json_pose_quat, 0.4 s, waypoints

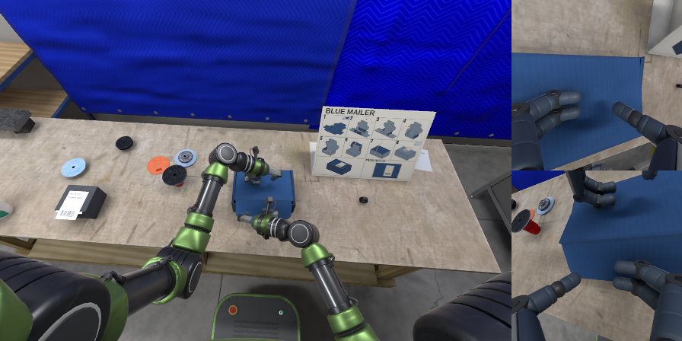R 429 24 1001, 59 35 -73, 20 -94 -28, 41, tips 0 -29 130, 12 30 132, -12 28 130. L 562 -15 1008, 16 -34 -93, -7 -94 33, 40, tips 0 29 129, 12 -28 131, -12 -28 131. Base. Head 3 57. Camera 103 3 1792, 54 3 -84, 5 -100 0
{"right": {"position": [0.429, 0.024, 1.001], "rotation": [0.169, -0.930, -0.049, -0.324], "gripper": 0.041, "thumb": [0.000, -0.029, 0.130], "index": [0.012, 0.030, 0.132], "middle": [-0.012, 0.028, 0.130]}, "left": {"position": [0.562, -0.015, 1.008], "rotation": [0.172, 0.981, -0.023, 0.085], "gripper": 0.040, "thumb": [0.000, 0.029, 0.129], "index": [0.012, -0.028, 0.131], "middle": [-0.012, -0.028, 0.131]}, "base": [0.000, 0.000, 0.000], "head": [0.050, 1.000]}

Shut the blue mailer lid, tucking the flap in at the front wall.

{"right": {"position": [0.399, -0.028, 1.023], "rotation": [0.169, -0.930, -0.049, -0.323], "gripper": 0.040, "index": [0.012, 0.028, 0.131]}, "left": {"position": [0.544, -0.015, 1.011], "rotation": [0.173, 0.981, -0.022, 0.085], "middle": [-0.012, -0.030, 0.131]}}
